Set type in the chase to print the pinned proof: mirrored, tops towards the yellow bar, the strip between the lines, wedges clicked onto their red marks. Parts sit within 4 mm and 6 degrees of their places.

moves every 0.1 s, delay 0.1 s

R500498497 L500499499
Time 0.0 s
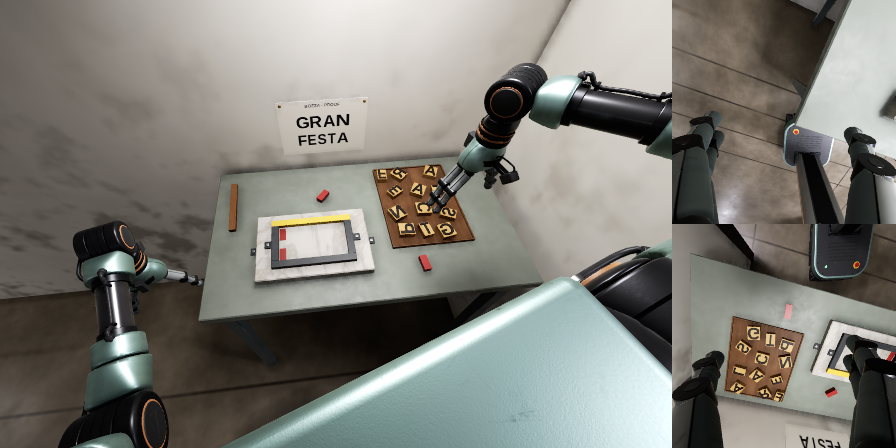C554 R571620358500600500409500459126t500425646i512574647m488574647e624548300 L397670318500600500591500541126t500575645i512426647m488426647e429619246

R500496497 L500497499
R501492497e500493500 L500492498e499492501
R501488497e500490500 L499489498e499488501
R501490497e500491500 L499491498e499489501
hold
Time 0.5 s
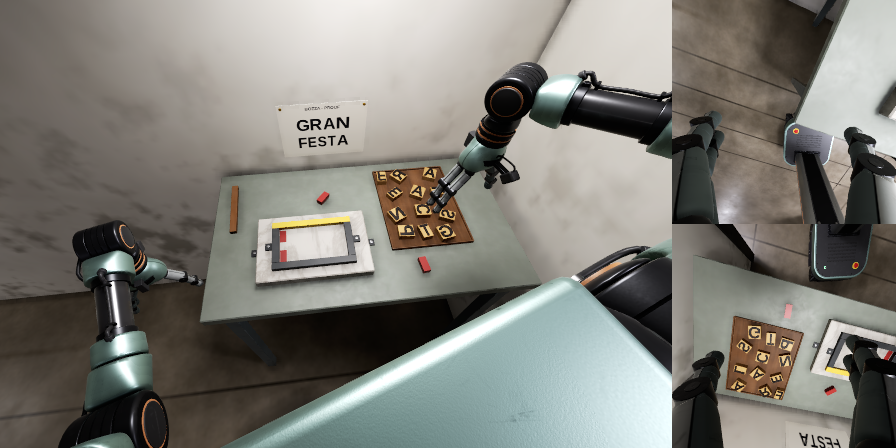C554 R571620358500600500409500459126t500425646i512574647m488574647e624548300 L397670318500600500591500541126t500575645i512426647m488426647e429619246

hold
hold
R500498498
hold
R501500497t500507500i500493500m500493500e501517498
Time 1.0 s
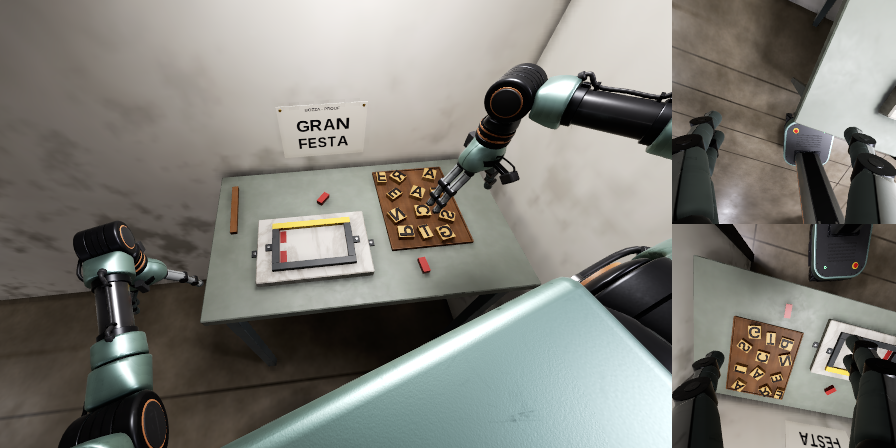C554 R571620358500600500409500459126t500425646i512574647m488574647e624548299 L397670318500600500591500541126t500575645i512426647m488426647e429619246

R500505498500501500500t500512500i500488500m500488500e499548494 L500499497
R499510499500502500500t500511500i500489500m500489500 L501499495
R497515501500504500500t500509499i500490499m500490499 L501498492
R494521503501507499500t500507500i500489500m500489500 L502498487
R490525504501509499500t500506500i500489500m500489500 L502498482
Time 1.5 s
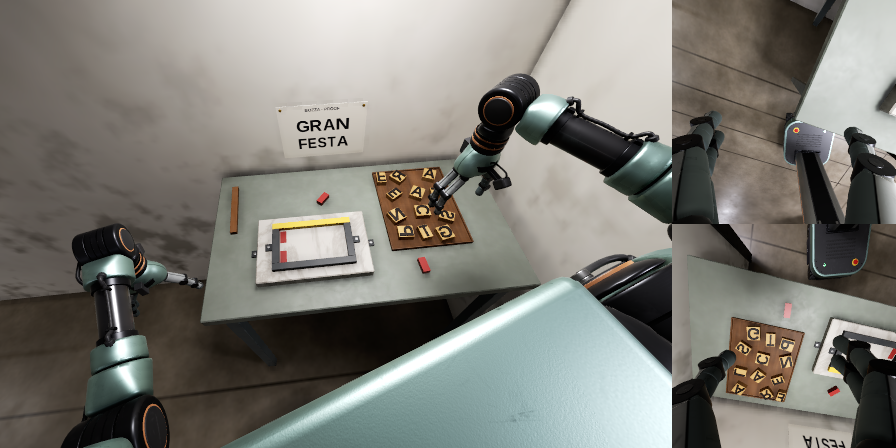C554 R570625359500600500407499463102t500439646i512558647m488558647e621569298 L397669316500600500591500541126t500575645i512426647m488426647e430619244

R487529508500513500500t500506500i500488500m500488500 L503498476
R483534512500518500500t500507500i500489500m500489500 L504498470
R479539515500521500500t500507500i500489500m500489500 L506498465
R474545520501527499500t500508500i500488500m500488500 L507497459
R469553525501533499500t500509500i500488500m500488500 L509496451
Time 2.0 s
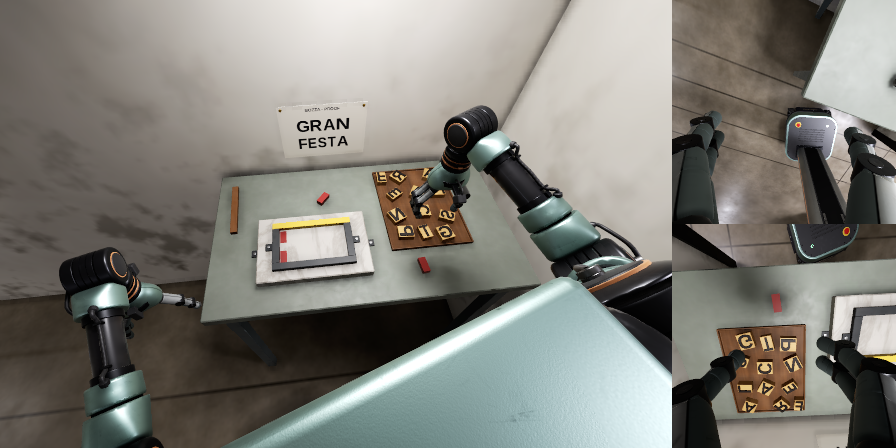C554 R560647367500600499400500499072t500451646i512539647m488539647e595606298 L401668299500600500591500541126t500575645i512426647m488426647e433626228

R466555526501535499500t500509500i500488500m500488500 L509497448
R467554525501534500500t500509500i500494500m500494500 L509497448
R474546520501527500500t500511500i500494500m500494500 L508497456
R482539515501520499500t500512500i500496500m500496500 L507497465
R490527510502513499500t500505500i500498500m500498500 L505498478
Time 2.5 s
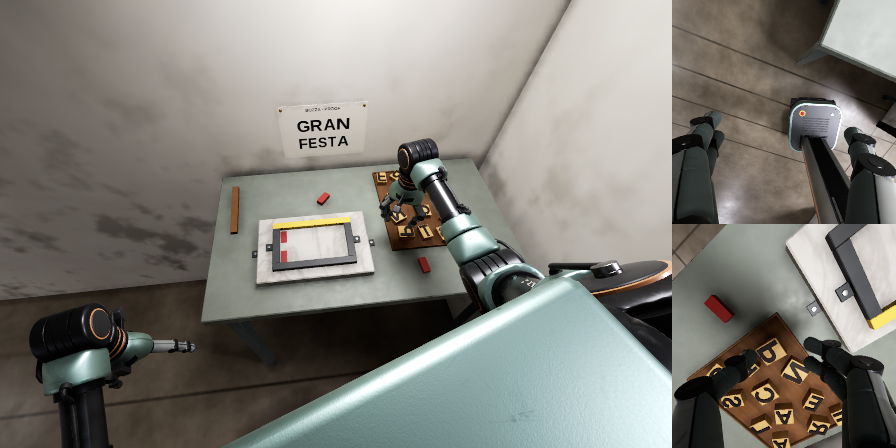C554 R545673379500600499413501549044t500466646i512527647m488527647e567615303 L406667276500600500591500541126t500575645i512426647m488426647e433628203

R495516506502507500500t500510498i500490498m500490498 L502499489
R499506502501503500500t500505500i500499500m500499500 L501499496
Rt500511497i500493498m500493498
Rt500500501i500503500m500503500
Rt500498501
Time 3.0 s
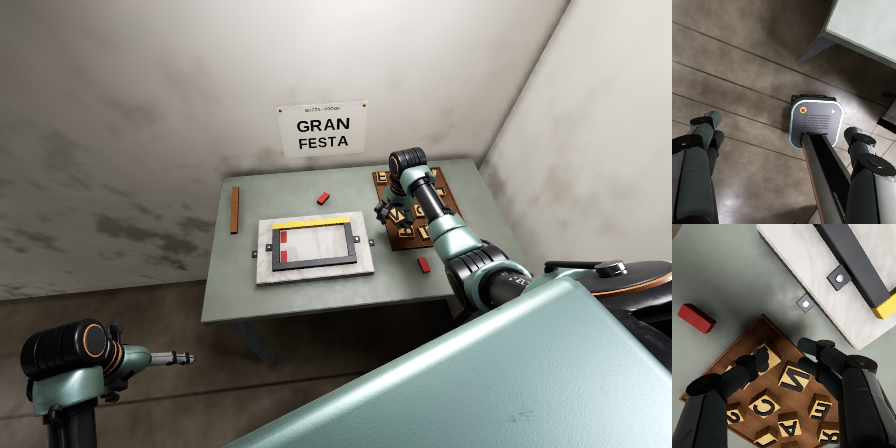C554 R543678381501600500417501555028t500477644i512521646m488521646e564615304 L406667273500600500591500541126t500575645i512426647m488426647e432627200

Ri500504501m500504501
Rt500499500
L500499499
R501498499 L500499498
hold
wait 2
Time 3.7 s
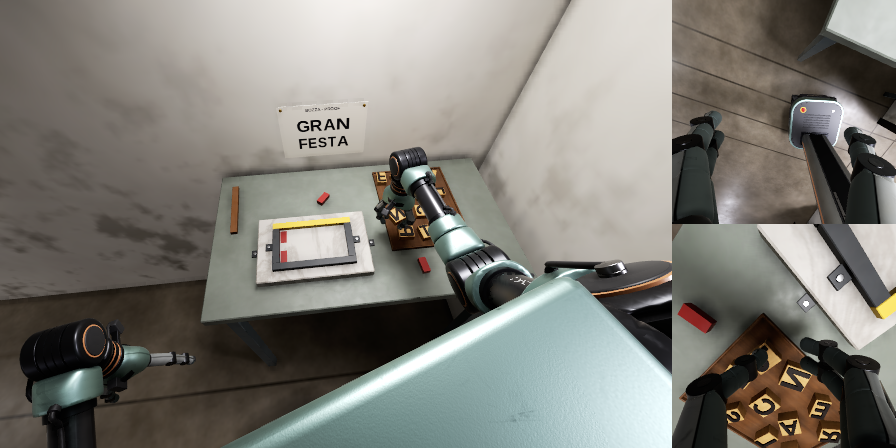C554 R544677381501600500417501555034t500474645i512525646m488525646e565615304 L406667273500600500591500541126t500575645i512426647m488426647e432627200

B501499504
L500499499 B505497513
R500499499 B510494525
B515492536
B519490547
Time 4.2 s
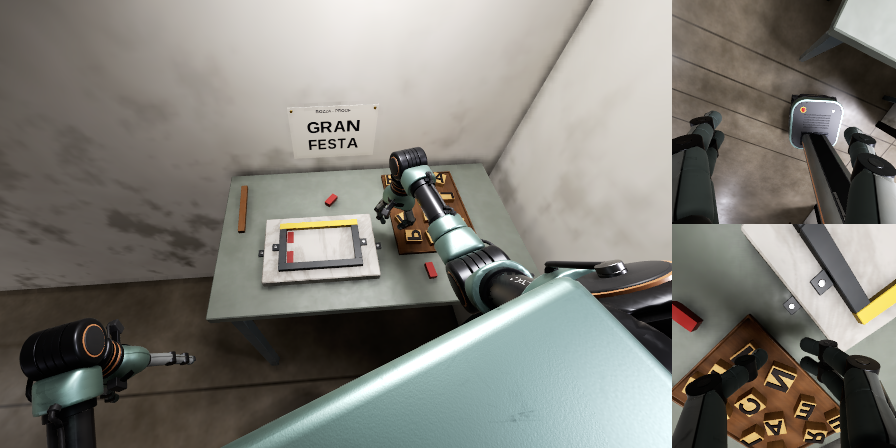C554 R544677381501600500417500555034t500474645i512525646m488525646e564615305 L406667273500600500591500541126t500575645i512426647m488426647e432627201

B523488557
B525486564
B527485569
B530484576
B532484579
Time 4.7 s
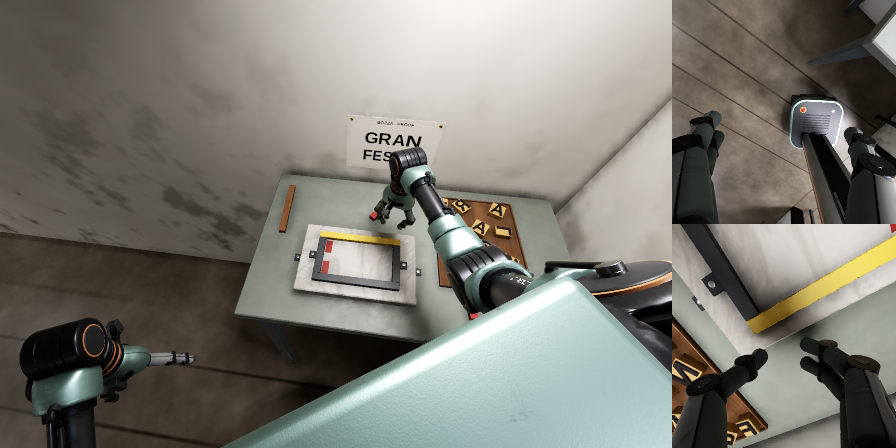C554 R543677381500600500417500555035t500474645i512525646m488525646e564615304 L406667273500600500591500541126t500575645i512426647m488426647e432627200

B532484579
B531484578
B530485575
B528486570
B525487563
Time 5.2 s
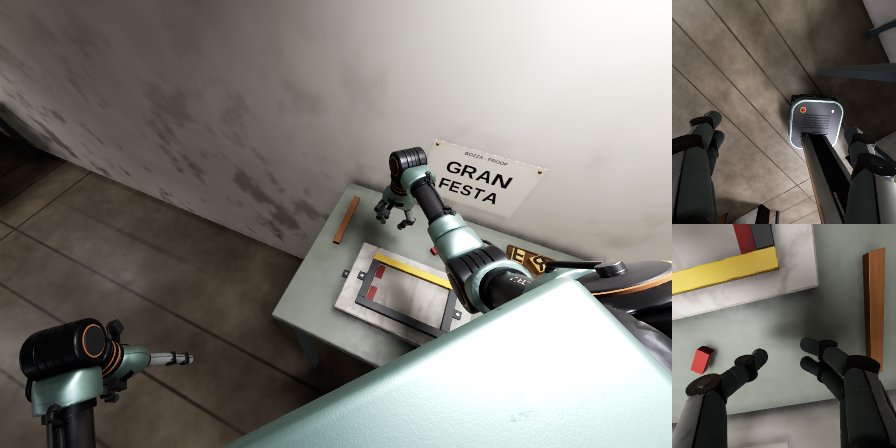C554 R544678380501600500417501555035t500474645i512525646m488525646e564615303 L406667272500600500591500541126t500575645i512426647m488426647e432627199

B521488554
B518490546
B513493535
B509495524
B504497512
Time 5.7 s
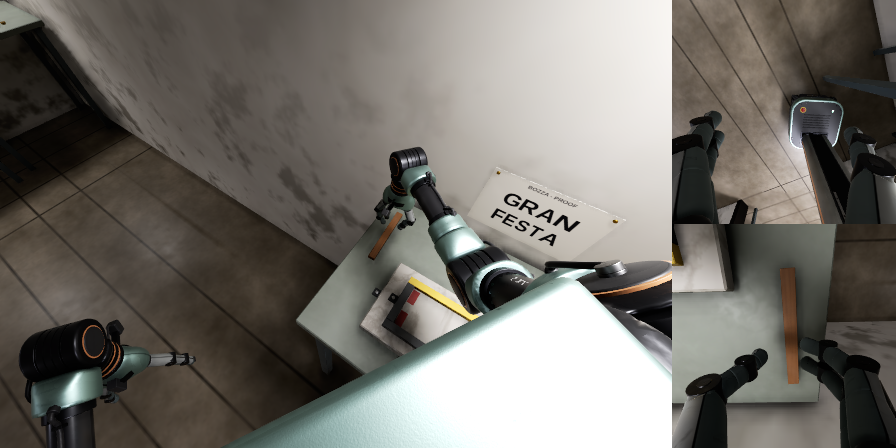C554 R544678380501600500417501555035t500474645i512525646m488525646e565615303 L406667272500600500591500541126t500575645i512426647m488426647e432627199

hold
hold
hold
hold
hold
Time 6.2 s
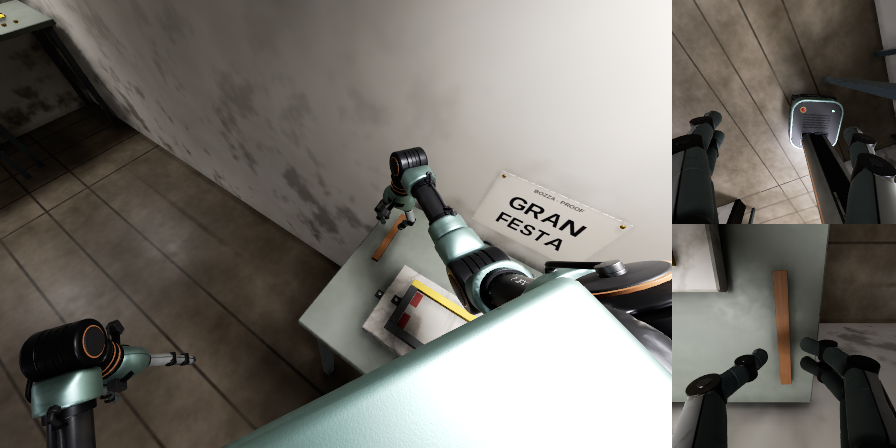C554 R544677381501600500417501555035t500474645i512525646m488525646e564615304 L406667273500600500591500541126t500575645i512426647m488426647e432627200

hold
hold
hold
hold
R501507499
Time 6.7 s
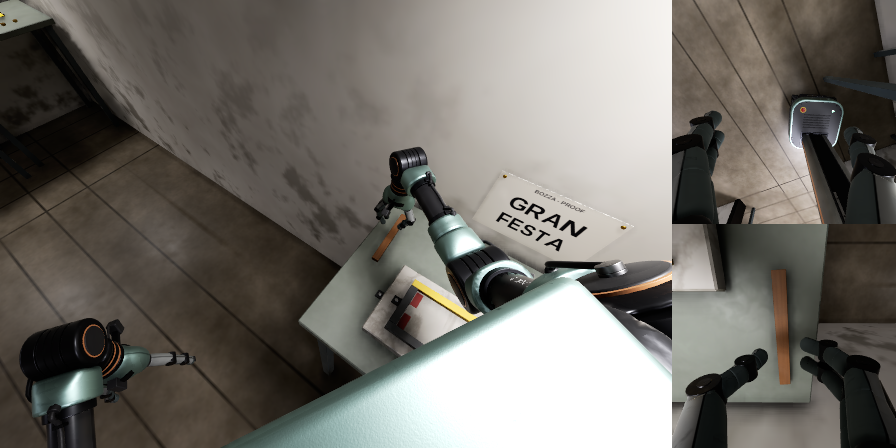C554 R544677380501600500417501555035t500474645i512525646m488525646e565615304 L406667273500600500591500541126t500575645i512426647m488426647e432627200

R501515499
R501518499
R501516499
R502515499
R502514498
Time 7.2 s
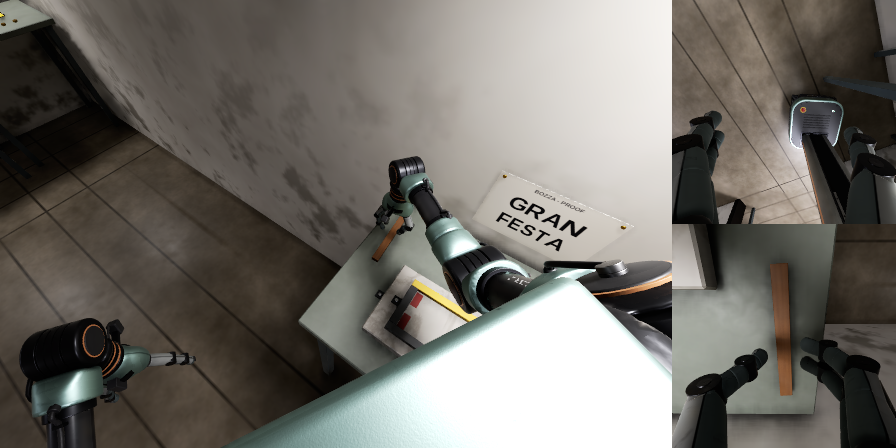C554 R544686380501600500417501555035t500474645i512525646m488525646e563615304 L406667273500600500591500541126t500575645i512426647m488426647e432627200

R502513498
R501511499
R500510499
R500508499
R500505499
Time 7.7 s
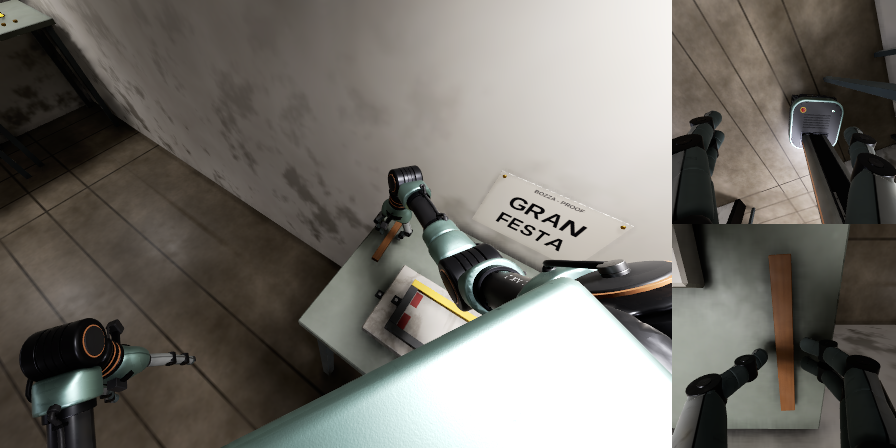C554 R545693380501600500417501555035t500474645i512525646m488525646e561615305 L406667273500600500591500541126t500575645i512426647m488426647e432627200

R500504499
hold
hold
hold
R500500499
R500502499
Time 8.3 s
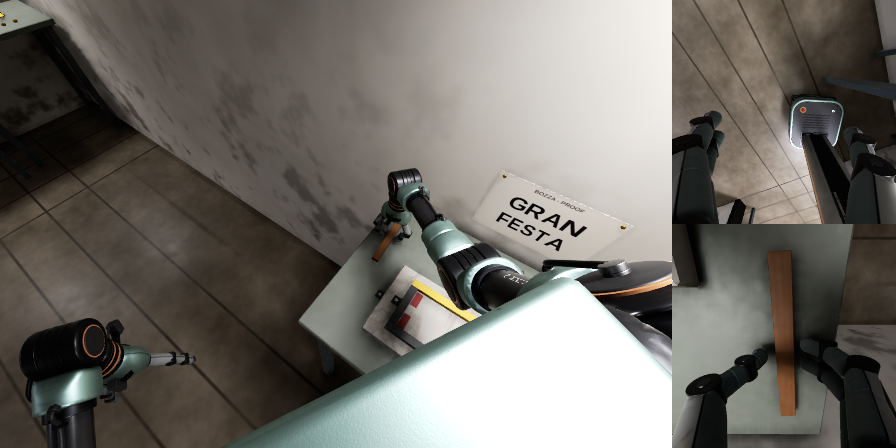C554 R545694380501600500416501555035t500474645i512525646m488525646e561614305 L406667273500600500591500541126t500575645i512426647m488426647e432627200

R500503499
R500503499
R500503499
R500504499
R501504498
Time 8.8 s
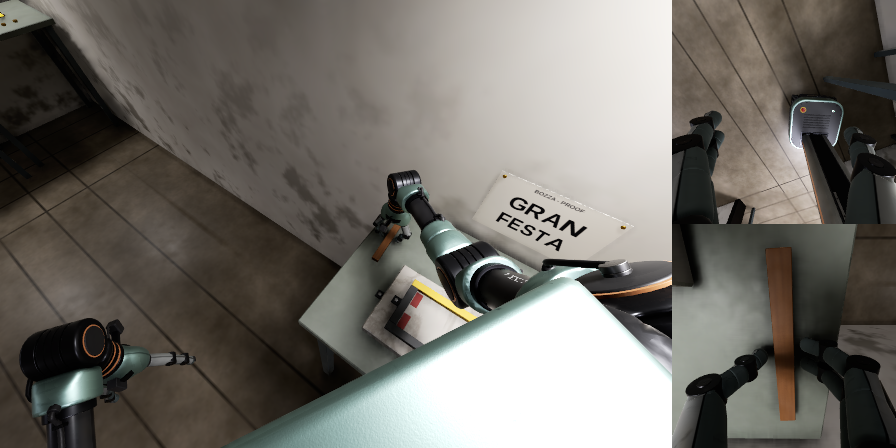C554 R545696380501600500416501555035t500474645i512525646m488525646e560614306 L406667273500600500591500541126t500575645i512426647m488426647e432627200

R501503499
R501503499
R500503499
R500499499
hold
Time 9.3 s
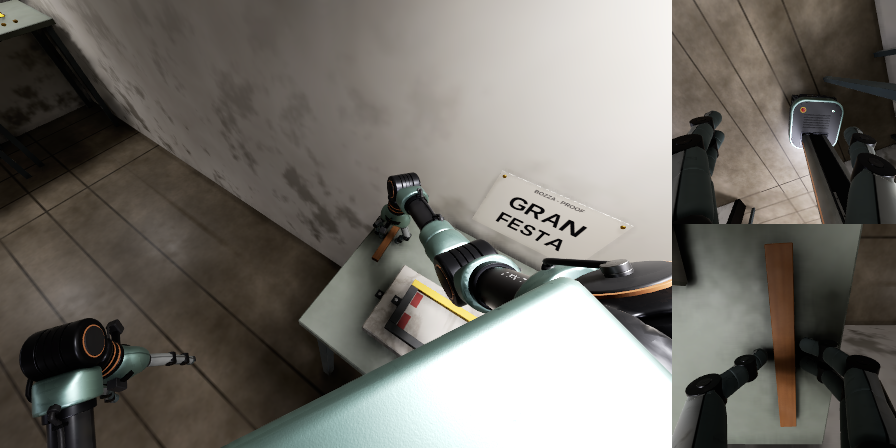C554 R545698381500600500416500555034t500474645i512525646m488525646e559614307 L406667273500600500591500541126t500575645i512426647m488426647e432627200

hold
hold
hold
Ri500501500
Rt500506500i500494500m500494500
Rt500504500i500498500m500498500
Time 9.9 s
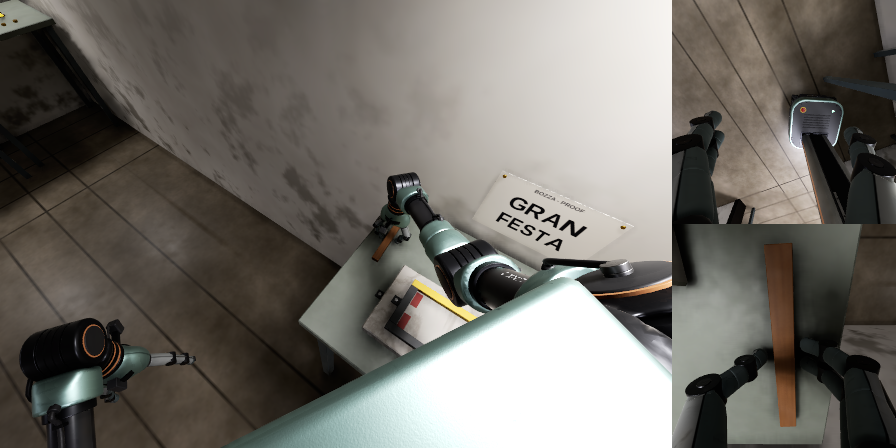C554 R545698381500600500416500555032t500475645i512524646m488524646e559614306 L406667273500600500591500541126t500575645i512426647m488426647e432627200

Rt500505498i500496499m500496499
Rt500511497i500491498m500491498
Rt500515494i500487496m500487496
hold
Rt500512496i500490497m500490497
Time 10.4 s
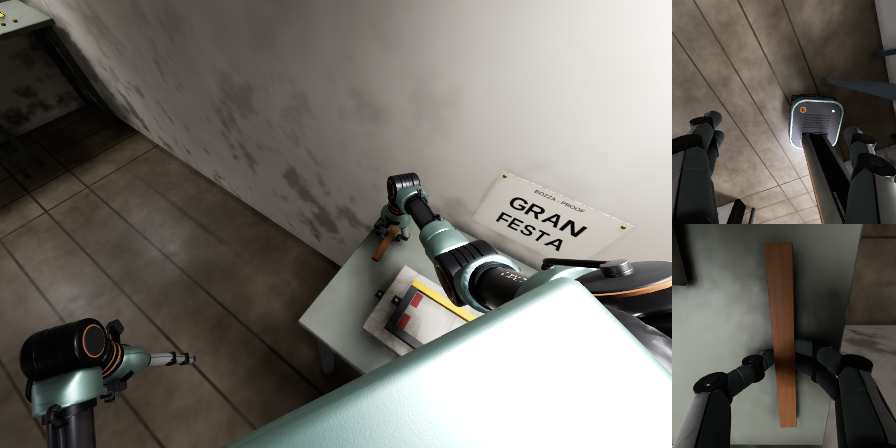C554 R545698380501600500416501555018t500483643i512518645m488518645e559614306 L406667273500600500591500541126t500575645i512426647m488426647e432627200

hold
R500496499
R500491498i500490497m500490497
R501485498
R501477498500501500500
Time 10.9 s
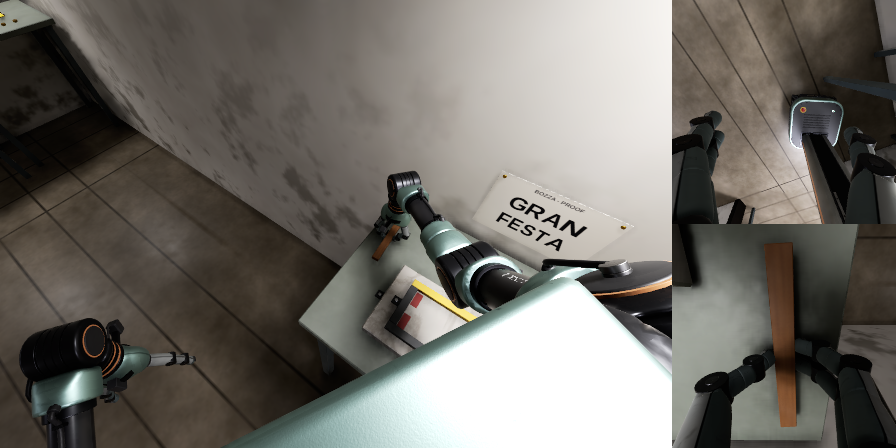C554 R545695380501600500417501555017t500483644i512517646m488517646e561614305 L406667273500600500591500541126t500575645i512426647m488426647e432627200

R500471497500504500500
R501468493500509500500
R503469487500516500500
R505474480500525500500
R506481473500535500500
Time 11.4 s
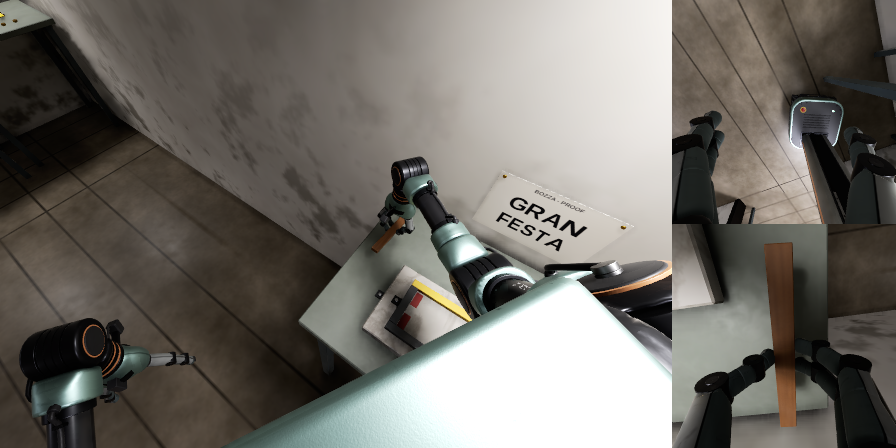C554 R546680375501600500432500573017t500483644i512517646m488517646e569617299 L406667273500600500591500541126t500575645i512426647m488426647e432627200

R507490469499542501500
R508496467499545502500
R508498465499547503500
R508499465500547504500
R507500468500543504500
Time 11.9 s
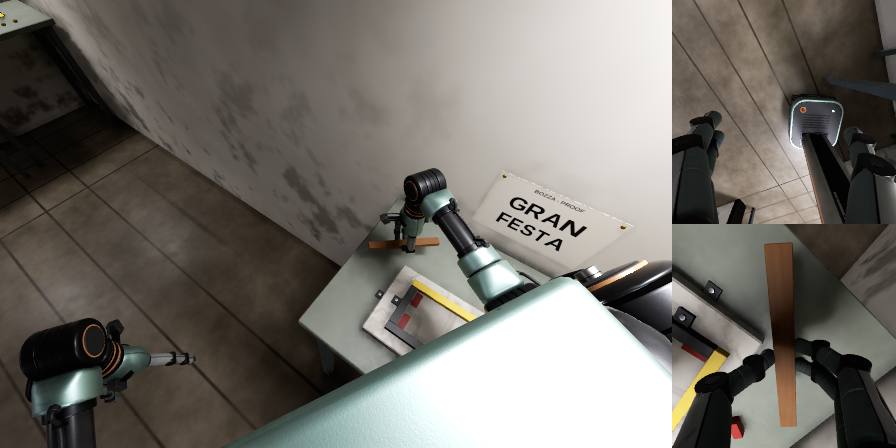C554 R550677358497600501507500600017t500483644i512517646m488517646e583619285 L406667273500600500591500541126t500575645i512426647m488426647e432627200

R506500472500537504500
R505501479500528502500
R503502486500519501500
R501503492500511500500
R500502496500505500500
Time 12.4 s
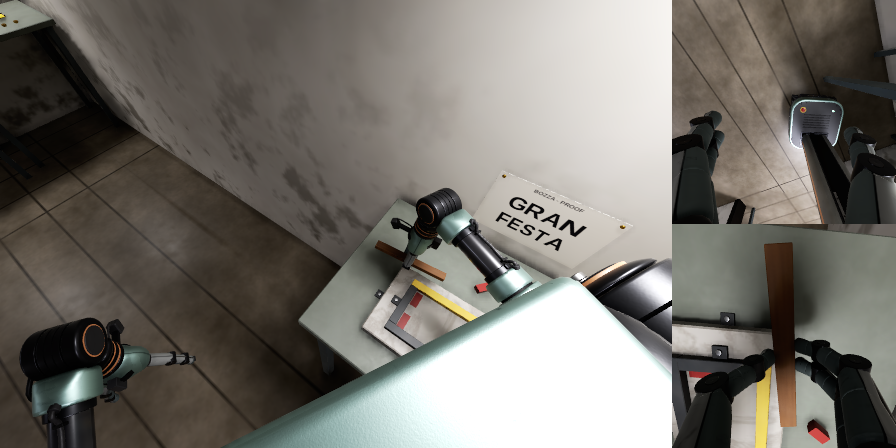C554 R552678349494600503550500586017t500483644i512517646m488517646e592617276 L406667273500600500591500541126t500575645i512426647m488426647e432627200

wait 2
R501499499
hold
B498501499
B489504496
B474509491
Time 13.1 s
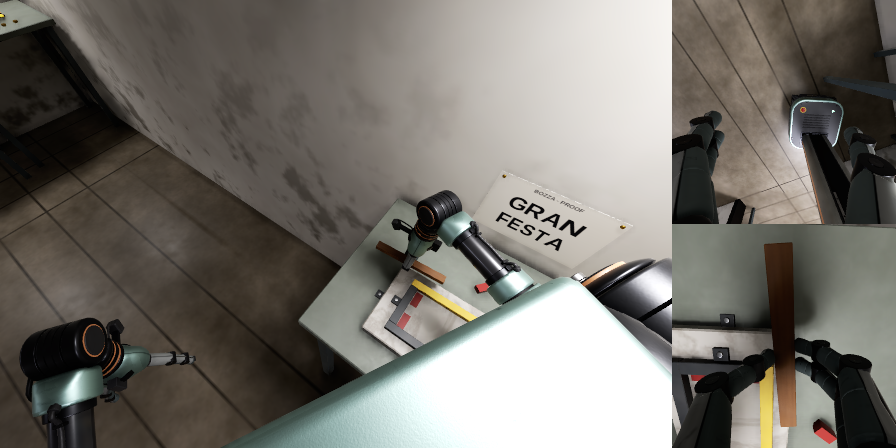C554 R552679348494600503551500586017t500483644i512517646m488517646e592617276 L406667273500600500591500541126t500575645i512426647m488426647e432627200

B460514486
B451517483
B446518482
B446519481
B453517483
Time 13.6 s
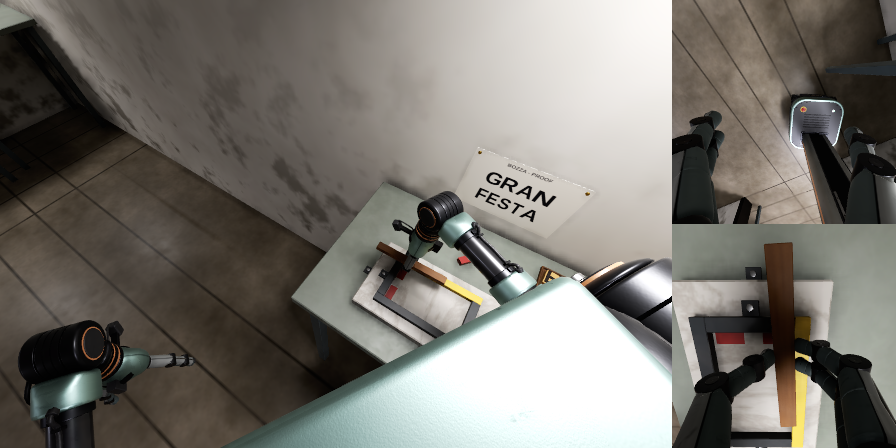C554 R552678348494600503551500586017t500483644i512517646m488517646e593617273 L406666273500600500591500541126t500575645i512426647m488426647e432627198

B463513486
B477507492
B491503496
hold
hold
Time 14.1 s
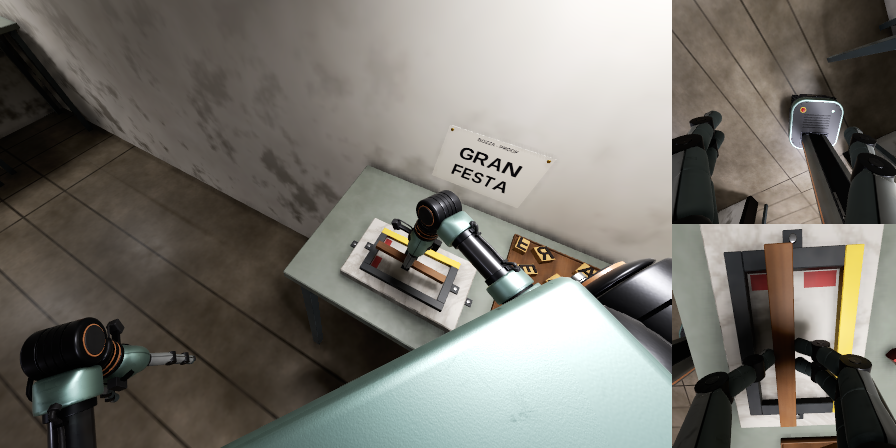C554 R552678350494600504551500586017t500483644i512517646m488517646e592618279 L406667274500600500591500541126t500575645i512426647m488426647e432627203

hold
hold
hold
hold
hold
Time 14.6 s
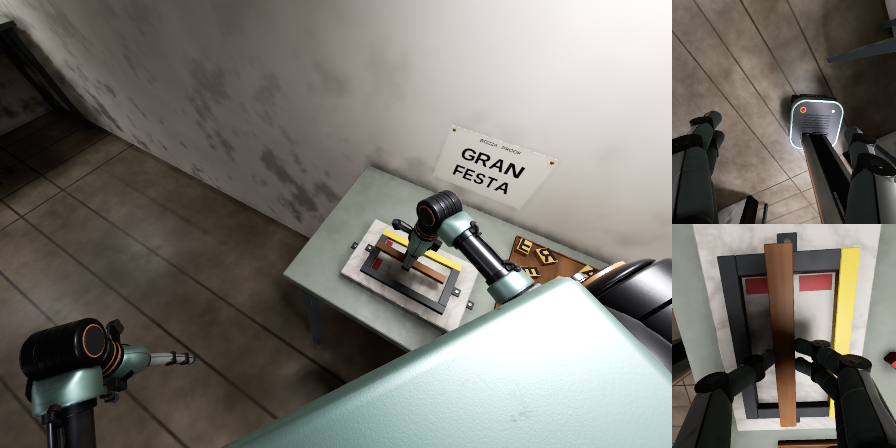C554 R552679348494600503551500586017t500483644i512517646m488517646e592617276 L406667273500600500591500541126t500575645i512426647m488426647e432627200

hold
R500500501
R502502501
R503504502
R503506502
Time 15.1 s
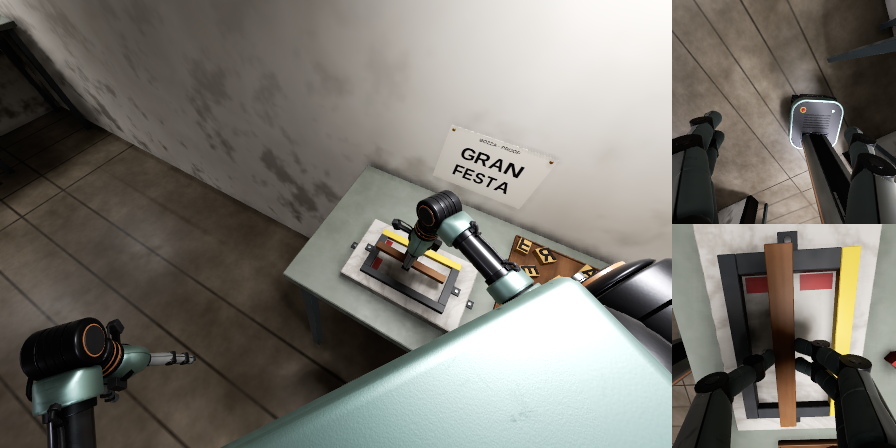C554 R553680349494600503551500586017t500483644i512517646m488517646e592617276 L406667273500600500591500541126t500575645i512426647m488426647e432627200

R503508502
R501508501
R500506500
hold
R500500499
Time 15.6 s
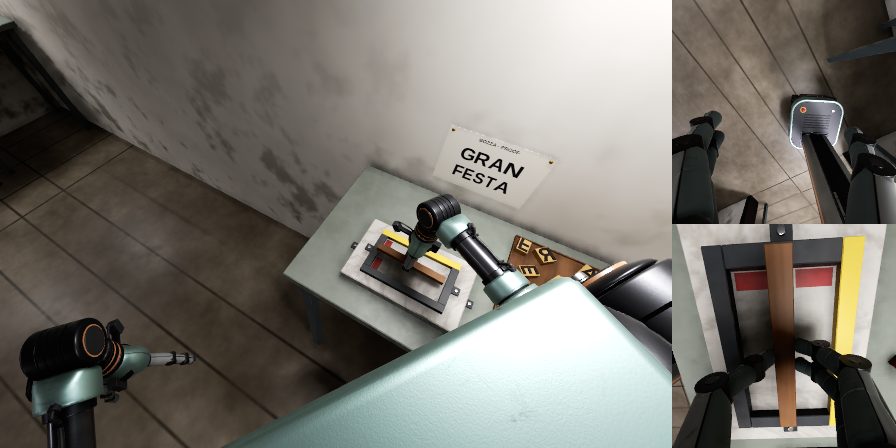C554 R553684350494600503551500586017t500483644i512517646m488517646e590618276 L406667273500600500591500541126t500575645i512426647m488426647e432627200

L500499498
hold
hold
R500501499
R500503499
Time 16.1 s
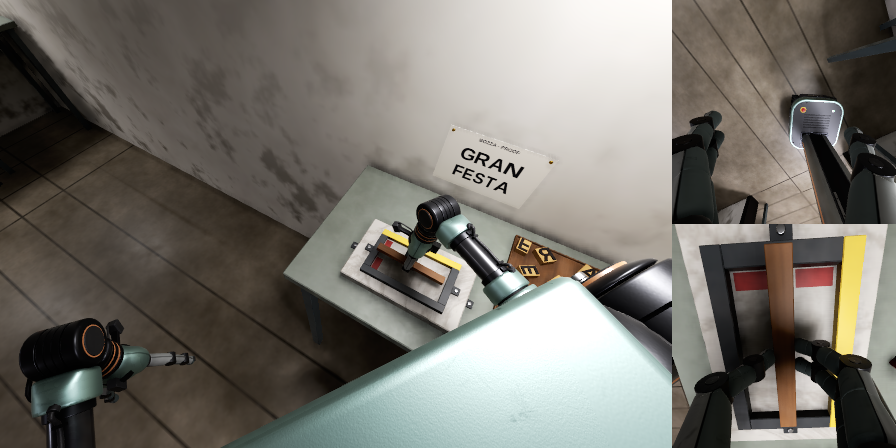C554 R553684350494600503551500586017t500483644i512517646m488517646e590618276 L406667273500600500591500541126t500575645i512426647m488426647e432627200

R500504499
R501504499
R502502498
R503500497
R504499497
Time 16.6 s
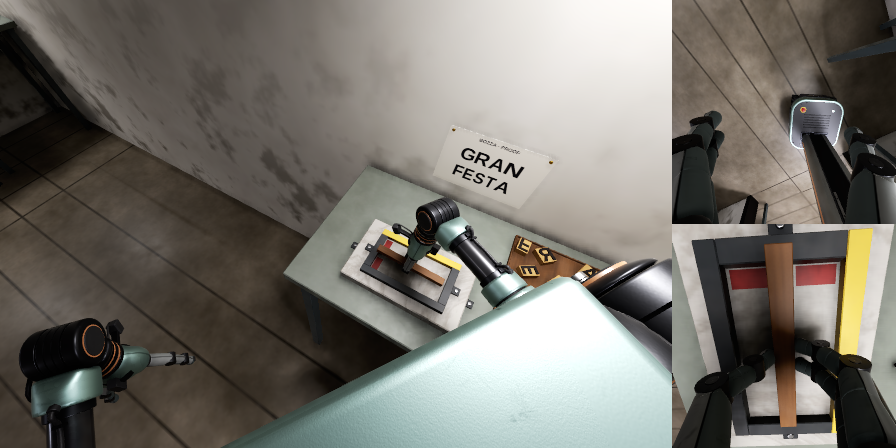C554 R554686350494600503551500586017t500483644i512517646m488517646e590618276 L406667273500600500591500541126t500575645i512426647m488426647e432627200

R504499497
R504499496
R503499496
R500499499
hold
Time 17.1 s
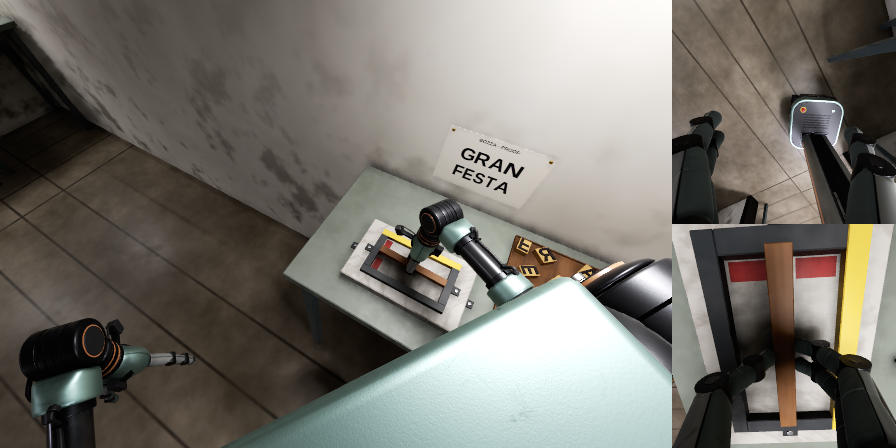C554 R555686349494600503551500586017t500483644i512517646m488517646e592618275 L406667273500600500591500541126t500575645i512426647m488426647e432627200

hold
hold
hold
hold
R500500498500500499500
R500501498500500498500
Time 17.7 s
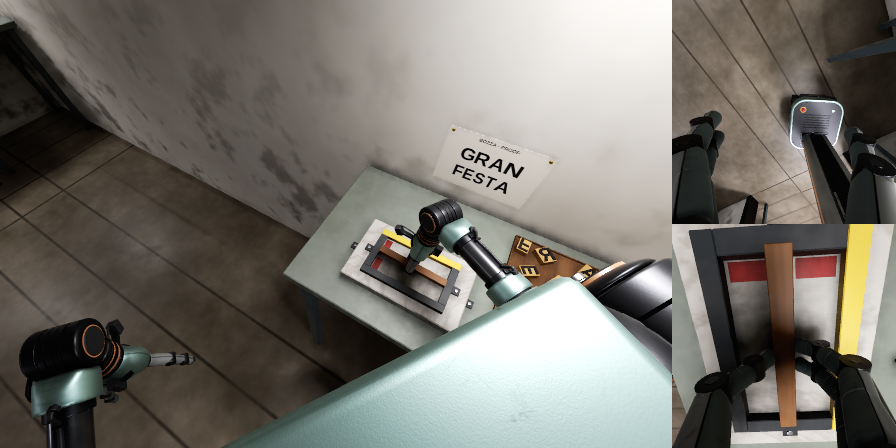C554 R555686349494600503551500586017t500483644i512517646m488517646e591618275 L406667273500600500591500541126t500575645i512426647m488426647e432627200

R500502499499500497500
R500503499498500497500
R499503499498500497500
R499503499
R500503499500500499500
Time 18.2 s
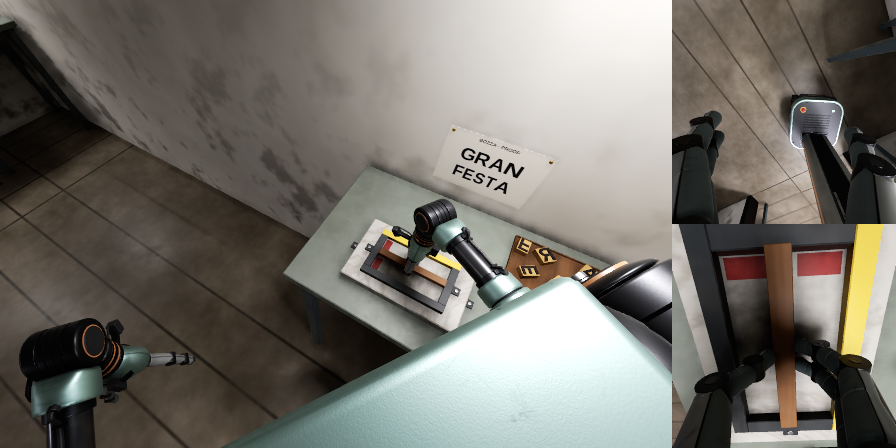C554 R555688349499600501551500586017t500483644i512517646m488517646e587620276 L406667273500600500591500541126t500575645i512426647m488426647e432627200

R500503499
R499503500
R500503500
R500501500500500500500
R500499499
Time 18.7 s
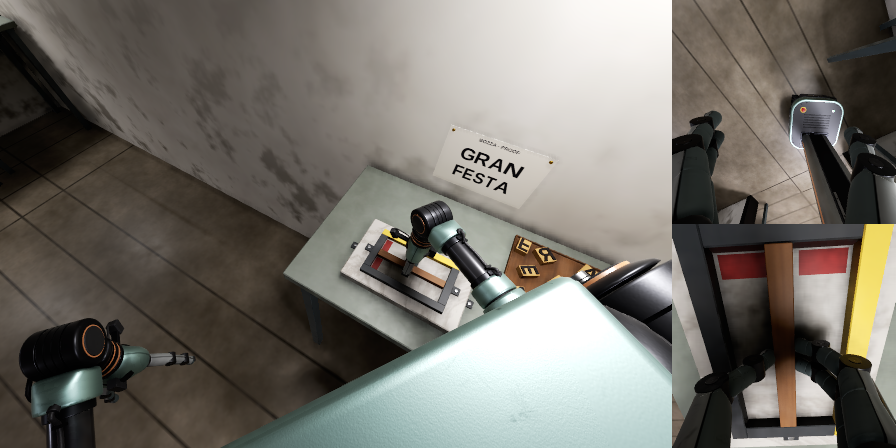C554 R555690349500600500551500586017t500483644i512517646m488517646e585621276 L406667273500600500591500541126t500575645i512426647m488426647e432627200

hold
hold
Rt500510497i500492498m500492498
Rt500503499i500497499m500497499
Rt500499500i500501500m500501500
Rt500498500i500502500m500502500
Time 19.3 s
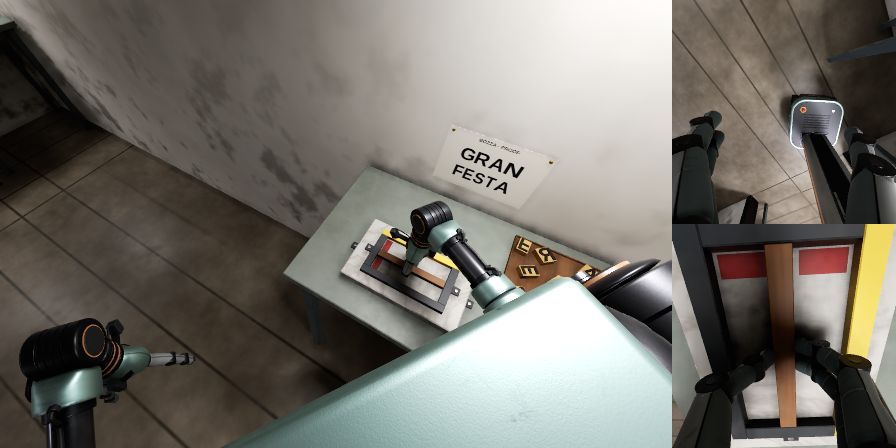C554 R555690349500600500551500586020t500482644i512519646m488519646e585621276 L406667273500600500591500541126t500575645i512426647m488426647e432627200

Rt500497500i500503500m500503500
Rt500496500i500504500m500504500
Rt500487500i500512500m500512500
Rt500484500i500515500m500515500
Rt500487500i500513500m500513500
Rt500492500
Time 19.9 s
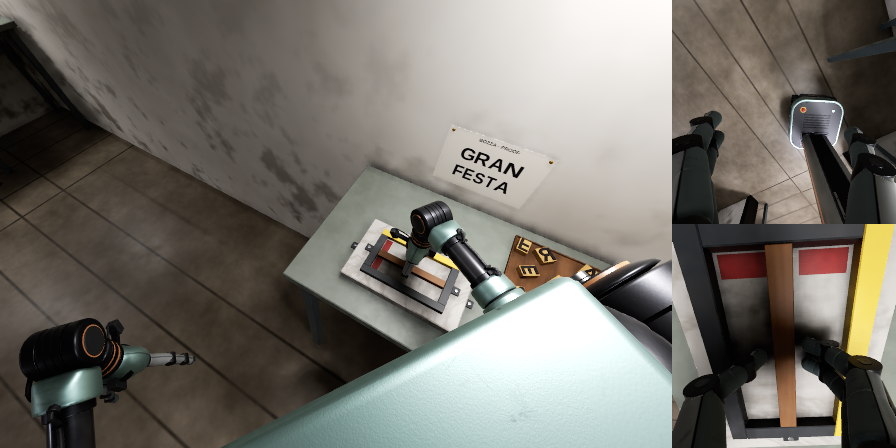C554 R555690349500600500551500586047t500467645i512532646m488532646e585621276 L406667273500600500591500541126t500575645i512426647m488426647e432627200

Rt500496501
hold
R500498499
R500494499
R500488499
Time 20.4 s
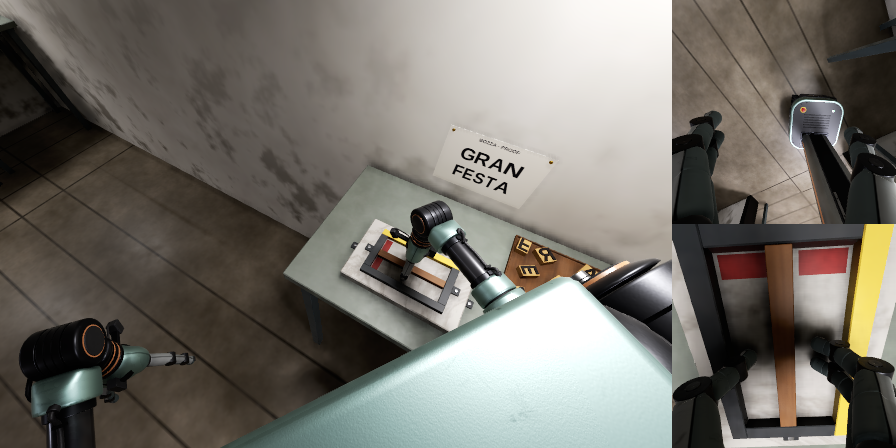C554 R555689349500600500551500586058t500462646i512536646m488536646e586621276 L406667273500600500591500541126t500575645i512426647m488426647e432627200

R500481498500499500500
R500477497500497500500
R500476496500491500500
R499480495500484500500
R498487493500478500500
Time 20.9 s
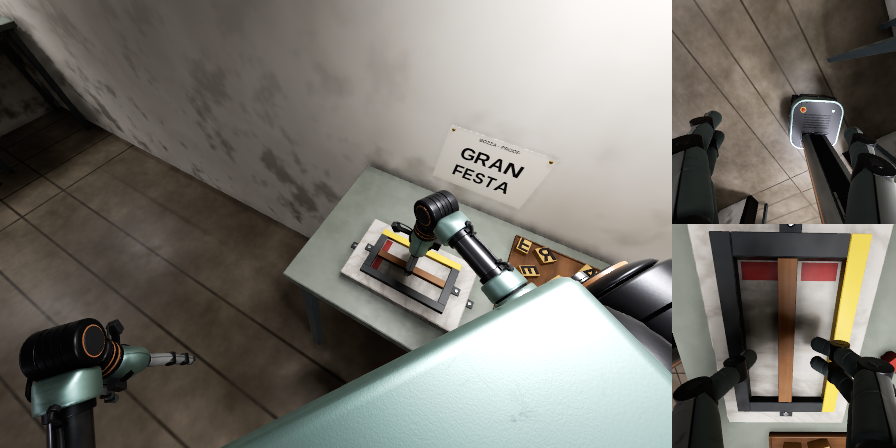C554 R554679348500600501539499592058t500462646i512537646m488536646e591618277 L406667273500600500591500541126t500575645i512426647m488426647e432627200

R497494492500475500500
R497499492500477500500
R498502494500480500500
R499503496500487500500
R499502497500494500500
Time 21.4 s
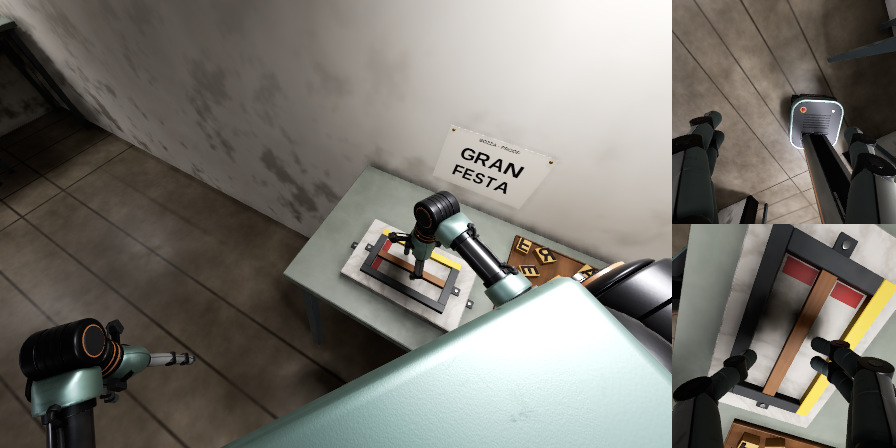C554 R553678345500600501503499600058t500462646i512537646m488536646e591618275 L406667273500600500591500541126t500575645i512426647m488426647e432627200

R500501498500498500500
hold
hold
hold
B498498498
B492491491
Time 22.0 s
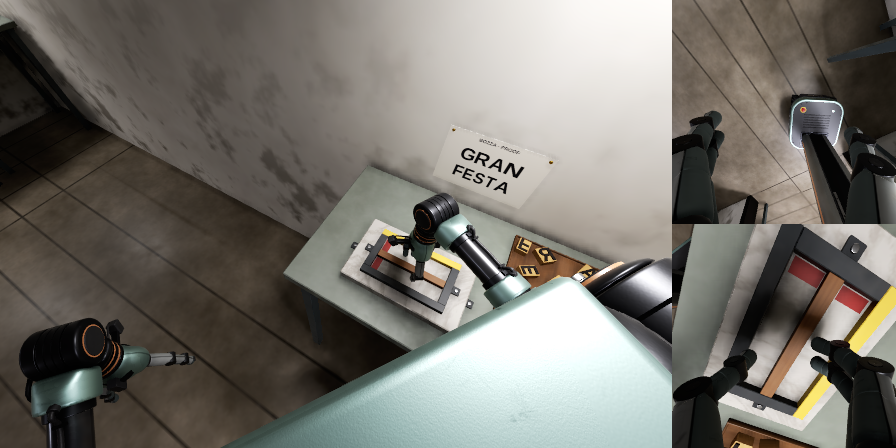C554 R553679345500600500501500600058t500462646i512537646m488536646e591618274 L406667273500600500591500541126t500575645i512426647m488426647e432627200

B483481480
B474472470
B467464463
B461458457
B457455452
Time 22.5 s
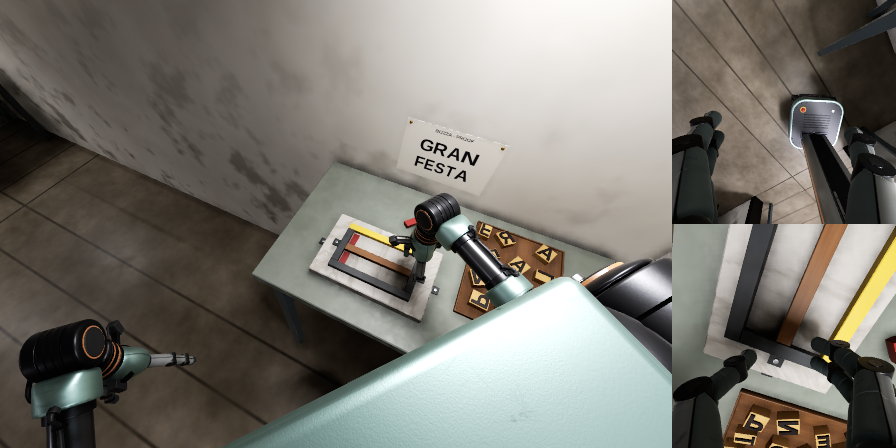C554 R554679344500600500501500600058t500462646i512537646m488536646e592618274 L407667272500600500591500541126t500575645i512426647m488426647e433627199

B455454450
B457455452
R497498499 B460458455
B465463460
B472470467
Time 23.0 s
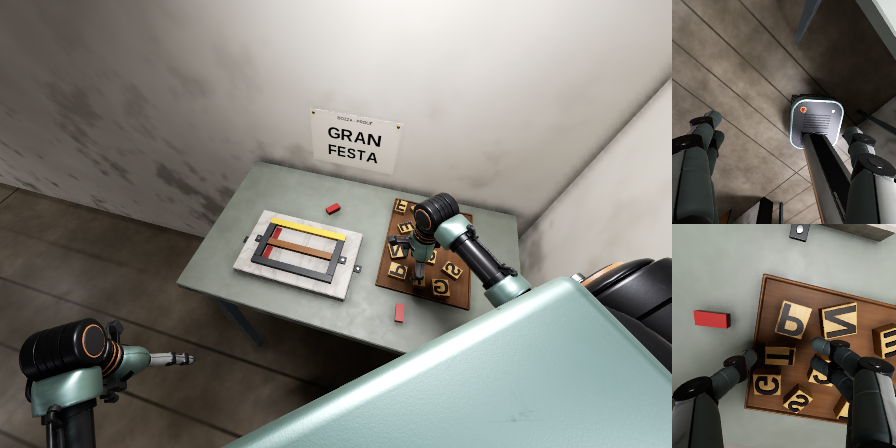C554 R553679345499600500501500600058t500462646i512537646m488536646e589618275 L405666273500600500591501541126t500575645i512426647m488426647e430627200

B480478476
B488487486
hold
hold
hold
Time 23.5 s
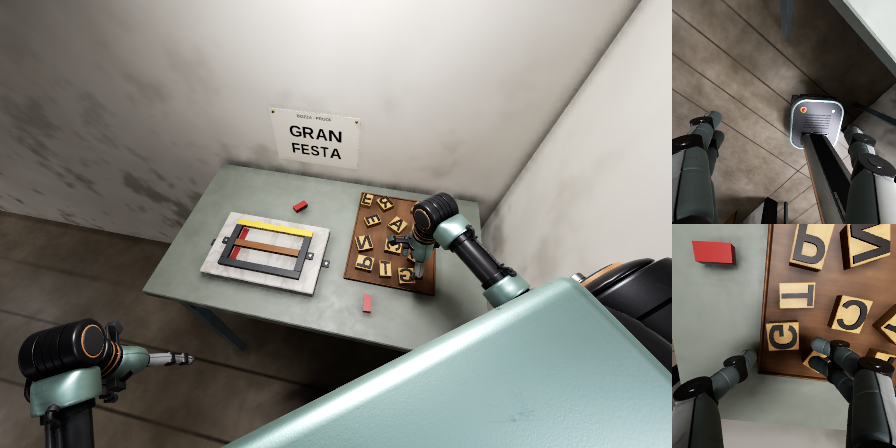C554 R553679345499600501501499600058t500462646i512537646m488536646e590619275 L405667273500600500591500541126t500575645i512426647m488426647e431627200

hold
hold
hold
hold
hold
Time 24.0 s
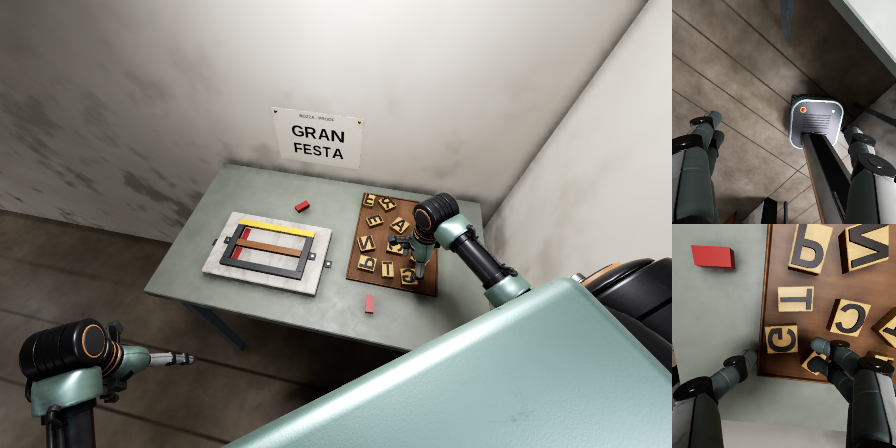C554 R553679345500600500501500600058t500462646i512537646m488536646e590618275 L406666273500600500591500541126t500575645i512426647m488426647e431627200

hold
hold
R500508498
R501517497
R502520496
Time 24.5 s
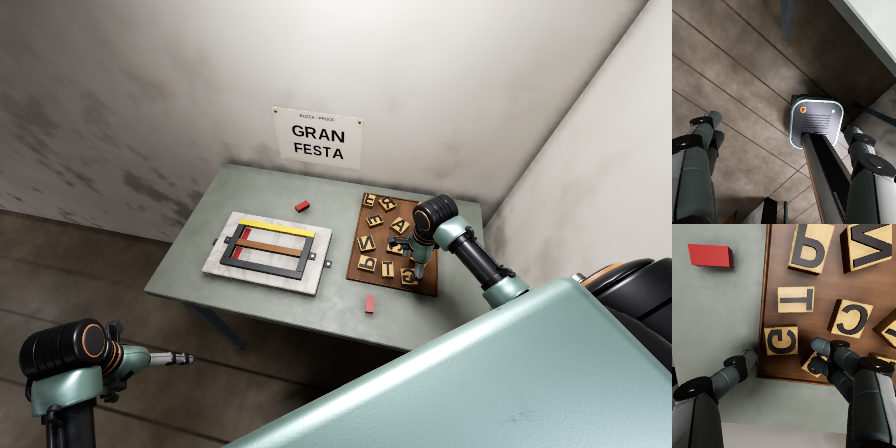C554 R553681345500600500501500600058t500462646i512537646m488537646e591619274 L406667273500600500591500541126t500575645i512426647m488426647e432627200

R501518497
R501516498
R500514498
R500512499
R500510499
